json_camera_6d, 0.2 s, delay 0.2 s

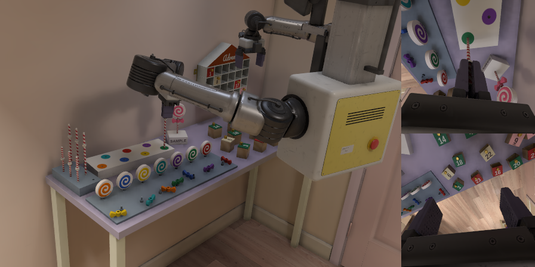R 199 -287 1691, -7 91 41, 86 -15 48, 94. L -128 -74 1572, -13 92 38, -40 -40 83, 5. Base. Camera 764, 7 -91 -41
{"right": {"position": [0.199, -0.287, 1.691], "rotation": [-0.498, -0.388, 0.776, 0.864, -0.147, 0.481], "gripper": 0.094}, "left": {"position": [-0.128, -0.074, 1.572], "rotation": [-0.908, 0.038, -0.417, -0.396, -0.398, 0.827], "gripper": 0.005}, "base": [0.000, 0.000, 0.000]}

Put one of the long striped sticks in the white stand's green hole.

{"right": {"position": [0.199, -0.287, 1.691], "rotation": [-0.498, -0.388, 0.776, 0.864, -0.147, 0.481], "gripper": 0.094}, "left": {"position": [-0.129, -0.058, 1.579], "rotation": [-0.908, 0.040, -0.416, -0.396, -0.406, 0.824], "gripper": 0.005}, "base": [0.000, 0.000, 0.000]}
